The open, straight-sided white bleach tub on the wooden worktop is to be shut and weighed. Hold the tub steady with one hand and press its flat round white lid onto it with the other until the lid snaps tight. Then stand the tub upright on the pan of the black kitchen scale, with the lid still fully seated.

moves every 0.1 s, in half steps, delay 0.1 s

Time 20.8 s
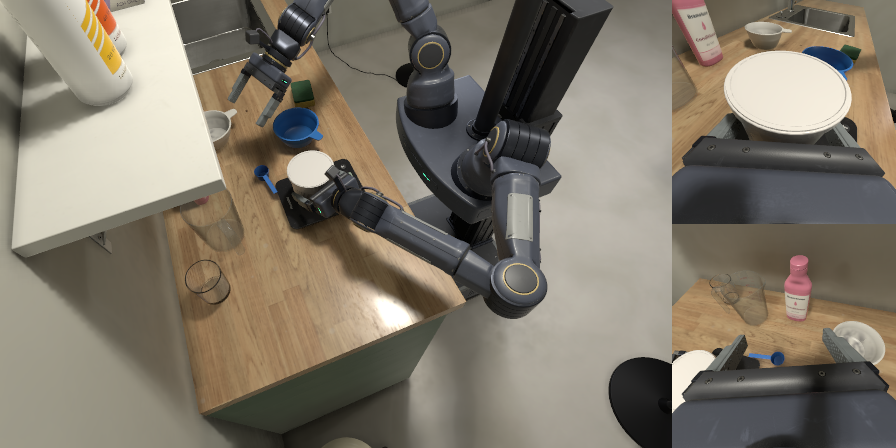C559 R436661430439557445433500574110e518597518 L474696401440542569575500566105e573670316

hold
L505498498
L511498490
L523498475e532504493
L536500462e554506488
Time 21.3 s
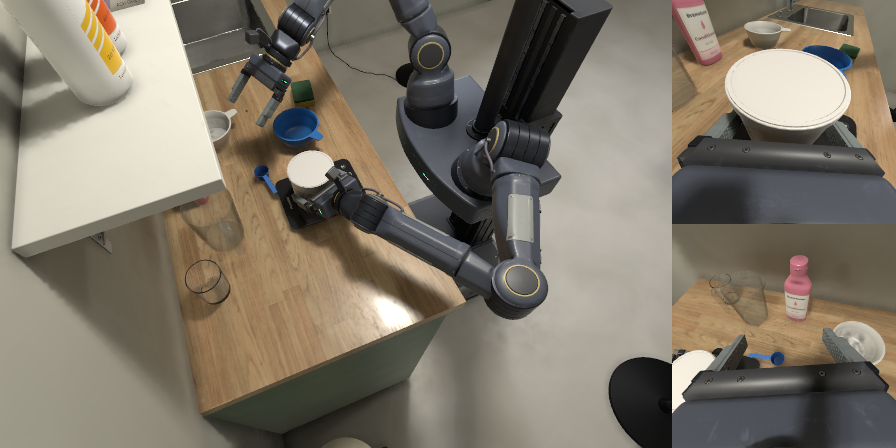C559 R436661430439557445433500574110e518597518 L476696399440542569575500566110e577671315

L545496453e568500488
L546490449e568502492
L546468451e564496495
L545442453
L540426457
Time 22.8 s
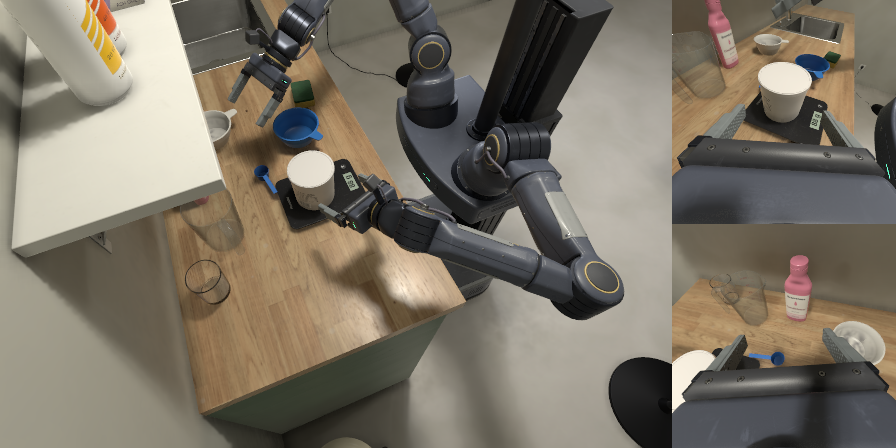C559 R436661430439557445433500574110e518597518 L494676379440542569575500566110e602666314

hold
hold
hold
hold
hold
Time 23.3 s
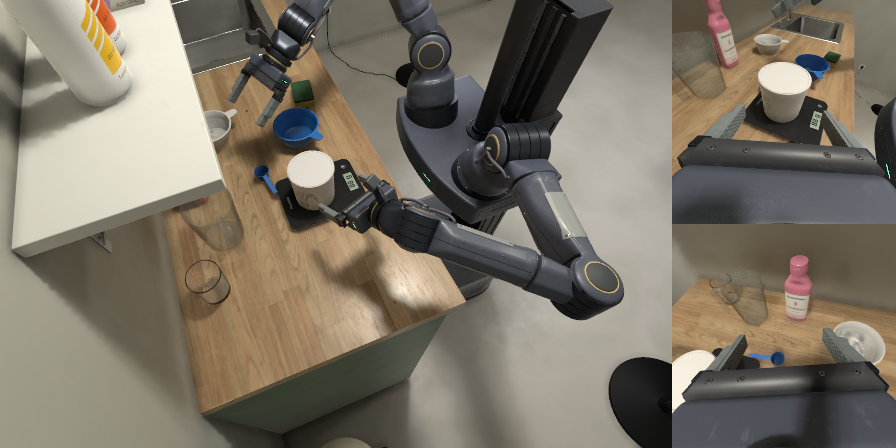C559 R436661430439557445433500574110e518597518 L494676379440542569575500566110e602666314

done
